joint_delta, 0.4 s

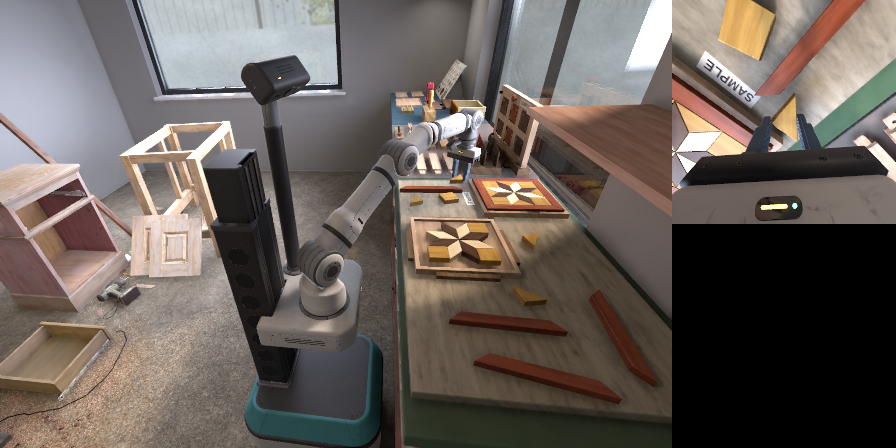R joints -47 49 41 0 91 -1, 534 506 72, -1 -1 -100, -75 67 0, 36. Torso joints 248. Base. Camera 247 -730 630, -15 83 -54, 99 14 -5

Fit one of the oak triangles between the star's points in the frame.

R530380666501453559465
